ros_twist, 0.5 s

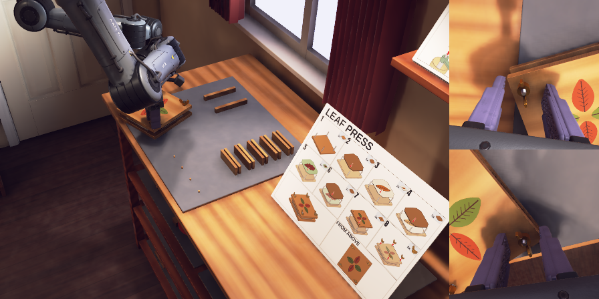R 254 -84 68, 0 0 -100, -3 -100 0, 38. L 317 96 68, 0 0 -100, -3 -100 0, 46. Base. Camera -77 -1310 1024, 32 69 -65, 91 -42 1

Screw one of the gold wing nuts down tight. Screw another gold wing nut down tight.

right_twist: {linear: {x: 0.000, y: 0.000, z: 0.000}, angular: {x: 0.00, y: 0.00, z: 0.01}}
right_gripper: {position: 0.000}
left_twist: {linear: {x: 0.000, y: 0.001, z: 0.000}, angular: {x: 0.00, y: 0.00, z: 0.01}}
left_gripper: {position: 0.000}
cmd_vel: {linear: {x: 0.000, y: 0.000}, angular: {z: 0.000}}
